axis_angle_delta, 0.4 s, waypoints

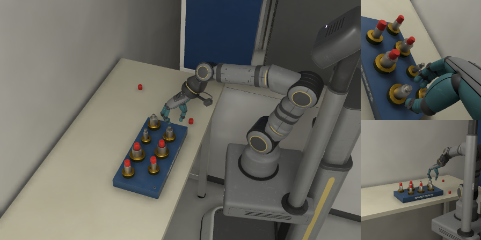R 375 -17 129, 0 0 -100, 96 28 0, 29, tips 13 18 104, 21 60 105, 5 60 105. Base. Camera 254 1010 1118, 7 -72 -69, -99 -12 2

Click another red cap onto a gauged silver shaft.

position: -4.8 -12.5 -8.0; rotation: 0.01 0.42 0.91 0.7; gripper: 3.0; thumb: 0.0 0.0 0.0; index: -0.1 0.0 0.0; middle: 0.0 0.0 0.0
